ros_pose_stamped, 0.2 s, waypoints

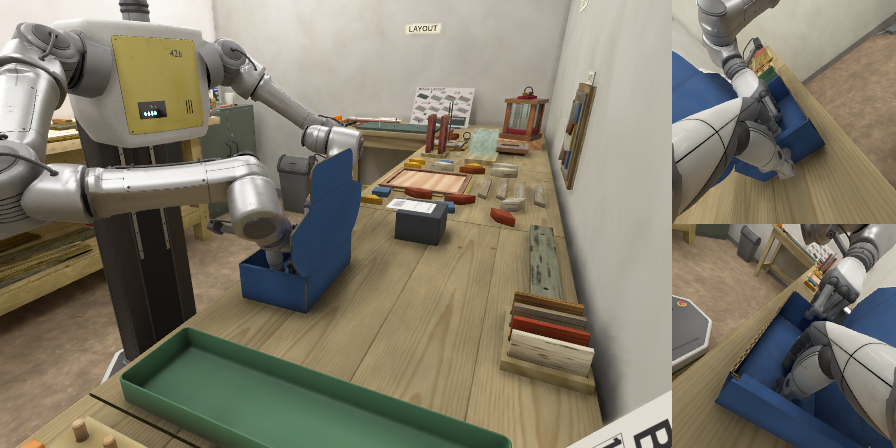R 593 -102 6, -1 5 -100, -21 98 6, 7, tips 17 34 122, 18 67 123, 7 47 80, -11 44 72. L 560 39 43, 3 -11 -99, -19 97 -12, 0, tips 18 -41 120, 19 -62 123, 7 -51 67, -11 -46 61. Base. Camera 1046 -610 407, -52 77 -37, 83 56 0
right_pose: {position: {x: 0.5930, y: -0.1020, z: 0.0058}, orientation: {x: 0.104, y: -0.994, z: -0.028, w: 0.001}}
right_gripper: {position: 0.0068}
right_thumb: {thumb_x: 0.0170, thumb_y: 0.0341, thumb_z: 0.1216}
right_index: {index_x: 0.0183, index_y: 0.0667, index_z: 0.1235}
right_middle: {middle_x: 0.0068, middle_y: 0.0473, middle_z: 0.0800}
right_ring: {ring_x: -0.0106, ring_y: 0.0435, ring_z: 0.0716}
left_pose: {position: {x: 0.5596, y: 0.0387, z: 0.0433}, orientation: {x: -0.098, y: 0.994, z: -0.057, w: 0.010}}
left_gripper: {position: 0.0000}
left_thumb: {thumb_x: 0.0183, thumb_y: -0.0410, thumb_z: 0.1201}
left_index: {index_x: 0.0192, index_y: -0.0618, index_z: 0.1231}
left_middle: {middle_x: 0.0067, middle_y: -0.0506, middle_z: 0.0671}
left_ring: {ring_x: -0.0106, ring_y: -0.0462, ring_z: 0.0605}
base: {forward: 0.0000, left: 0.0000, turn_left: 0.000}

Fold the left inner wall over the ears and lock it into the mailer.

right_pose: {position: {x: 0.5902, y: -0.1012, z: -0.0094}, orientation: {x: 0.105, y: -0.994, z: -0.026, w: 0.005}}
right_gripper: {position: 0.0142}
right_thumb: {thumb_x: 0.0170, thumb_y: 0.0333, thumb_z: 0.1236}
right_index: {index_x: 0.0153, index_y: 0.0807, index_z: 0.1295}
right_middle: {middle_x: 0.0068, middle_y: 0.0473, middle_z: 0.0802}
right_ring: {ring_x: -0.0106, ring_y: 0.0435, ring_z: 0.0711}
left_pose: {position: {x: 0.5609, y: 0.0378, z: 0.0316}, orientation: {x: -0.097, y: 0.994, z: -0.059, w: 0.005}}
left_gripper: {position: 0.0003}
left_thumb: {thumb_x: 0.0213, thumb_y: -0.0670, thumb_z: 0.1083}
left_index: {index_x: 0.0243, index_y: -0.0388, index_z: 0.1061}
left_middle: {middle_x: 0.0068, middle_y: -0.0486, middle_z: 0.0682}
base: {forward: 0.0001, left: -0.0001, turn_left: -0.001}
